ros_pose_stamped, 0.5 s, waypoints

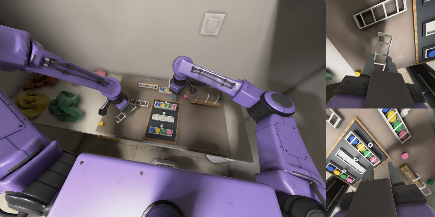R 512 -11 121, 0 0 -100, 85 -53 0, 44. L 382 270 92, 0 1 -100, -52 -86 -1, 35. Base. Head 9 59. Camera 117 10 629, 51 8 -86, 15 -99 0
right_pose: {position: {x: 0.5119, y: -0.0110, z: 0.1215}, orientation: {x: 0.873, y: 0.487, z: 0.002, w: 0.000}}
right_gripper: {position: 0.0440}
left_pose: {position: {x: 0.3823, y: 0.2698, z: 0.0915}, orientation: {x: -0.963, y: 0.269, z: 0.000, w: 0.003}}
left_gripper: {position: 0.0349}
base: {forward: 0.0000, left: 0.0000, turn_left: 0.000}
head: {pan: 0.151, tilt: 1.030}

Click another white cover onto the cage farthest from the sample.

right_pose: {position: {x: 0.5482, y: -0.1089, z: 0.1387}, orientation: {x: 0.993, y: 0.117, z: 0.001, w: -0.001}}
right_gripper: {position: 0.0300}
left_pose: {position: {x: 0.3562, y: 0.1340, z: 0.0916}, orientation: {x: -0.826, y: 0.564, z: 0.001, w: 0.000}}
left_gripper: {position: 0.0290}
base: {forward: -0.0001, left: 0.0000, turn_left: 0.000}
head: {pan: 0.152, tilt: 1.029}
